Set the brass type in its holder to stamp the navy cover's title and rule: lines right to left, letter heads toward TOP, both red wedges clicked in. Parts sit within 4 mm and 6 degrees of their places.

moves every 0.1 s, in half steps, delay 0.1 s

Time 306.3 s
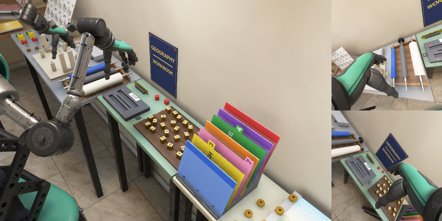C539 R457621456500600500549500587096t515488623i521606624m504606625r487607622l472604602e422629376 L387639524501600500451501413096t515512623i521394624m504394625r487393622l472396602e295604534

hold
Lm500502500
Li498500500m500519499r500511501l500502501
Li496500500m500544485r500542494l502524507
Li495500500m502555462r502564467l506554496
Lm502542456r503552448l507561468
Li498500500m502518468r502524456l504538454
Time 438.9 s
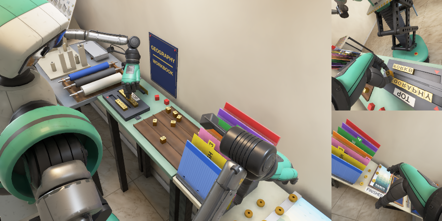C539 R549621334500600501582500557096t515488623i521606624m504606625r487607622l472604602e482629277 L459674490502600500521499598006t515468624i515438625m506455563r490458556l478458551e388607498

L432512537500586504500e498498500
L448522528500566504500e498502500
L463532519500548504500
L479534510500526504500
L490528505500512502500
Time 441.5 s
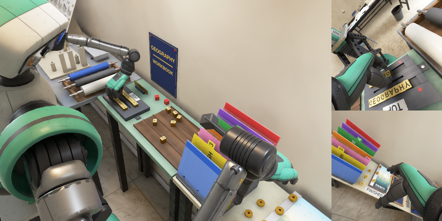C539 R549621334500600501582500557096t515488623i521606624m504606625r487607622l472604602e482629277 L444685497500600500580500559009t515469624i515436626m506455563r490458556l478458551e390609498

Lt500502500i500498500
Lt500503500i500497500
Lt500503500i500498500m500500501
Lm500501505r500502503l500500503
Lm500502507r500501506l500501504
L498498500t500501500m500501507l501502506
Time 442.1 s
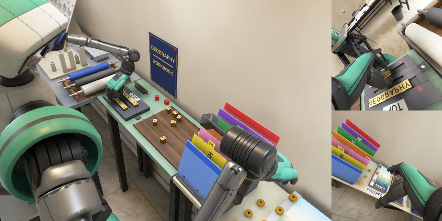C539 R549621334500600501582500557096t515488623i521606624m504606625r487607622l472604602e482629277 L444685497500600500580500559013t515473624i515433626m506456565r490459558l478459553e390609498

L500490500m500500505r500500503
L502480500t500499500i500501500m500499505r500500505l501501504
L510470493500498498500t500495499i500505499m500500503r500500503
L523464486498494496500t500499500i500502500m500500503r500500503
L546468473494486494500
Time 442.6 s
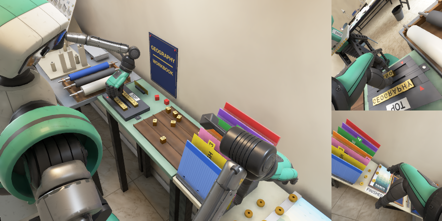C539 R549621334500600501582500557096t515488623i521606624m504606625r487607622l472604602e482629277 L445681496501600500580499560010t515471624i515435625m507457573r490460565l479461559e389608498

L567476457491480493500e538498495
L590488444489474491500e558502492
L606494434487470489500e559508486
L613500428487466485500e563516484
L615500426487466483500e557516480
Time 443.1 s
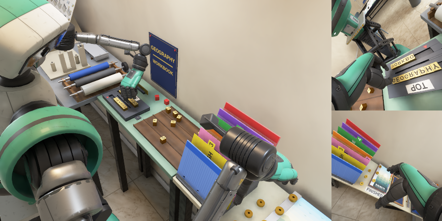C539 R549621334500600501582500557096t515488623i521606624m504606625r487607622l472604602e482629277 L466677483509599492566500575011t515472624i515435626m507457575r490460566l479461559e400609497

L615502426489466483500e557518478
L613502426491466483500e552518476
L613502426491466483500e550518474
L615502424493466480500e548518473
L615502424492464478500e548516473
